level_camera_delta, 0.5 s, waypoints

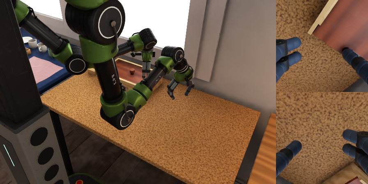R 203 711 933, -5 100 1, -95 -5 -31, 59, tips 0 -39 146, 12 37 146, -12 37 146. L 46 707 1112, -1 100 -7, 6 7 100, 59, tips 0 39 145, 12 -38 147, -12 -37 146. Base. Camera 863, 0 60 80, 100 0 0

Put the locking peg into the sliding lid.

done
